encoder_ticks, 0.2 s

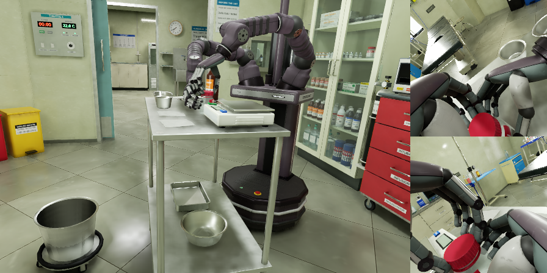R joints 19 72 46 68 21 1 -19, 812 58 912, 17 89 -42, 98 -17 5, 52, tips 15 7 140, 21 75 141, 4 75 141, -12 71 136, -27 71 121. L joints -2 61 23 53 -27 42 -21, 811 59 952, 0 0 -100, -75 66 0, 42, tips 16 -12 139, 21 -69 141, 4 -71 141, -12 -63 136, -27 -66 121. Torso joints 525. Camera 1674 704 1074, -77 -57 -28, -61 79 4
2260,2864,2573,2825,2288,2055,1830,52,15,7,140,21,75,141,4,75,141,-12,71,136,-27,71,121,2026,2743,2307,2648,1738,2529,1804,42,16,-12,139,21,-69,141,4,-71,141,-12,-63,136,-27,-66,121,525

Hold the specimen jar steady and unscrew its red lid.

2261,2865,2573,2826,2288,2055,1830,38,14,36,135,20,58,137,4,65,138,-12,66,135,-27,71,121,2025,2744,2307,2645,1737,2531,1805,28,17,-39,134,20,-52,135,4,-60,138,-12,-63,136,-27,-66,121,525
